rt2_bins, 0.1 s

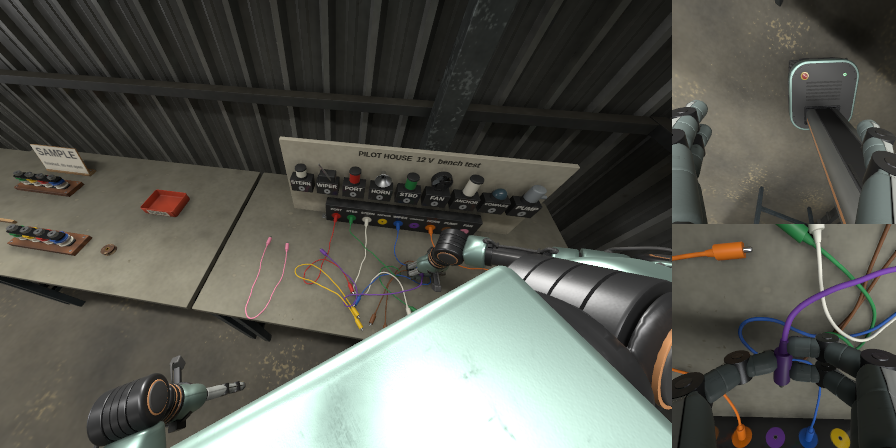R 274 -428 86, 11 -5 -99, 48 88 0, 6, tips 0 -13 129, 12 9 131, -12 10 130. L 232 247 132, 0 -1 -100, -9 -100 1, 126, tips 0 75 145, 12 -74 147, -12 -74 147. Base. Head -26 53. Camera 117 -33 799, 54 -26 -80, -44 -90 0

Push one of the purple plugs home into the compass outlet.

0 146 115 128 128 128 127 255 128 128 128 128 128 128 128 128 128 128 128 128 128 128 128 0 128 128 128 128 128 128 128 128 128 128 128 128 128 128
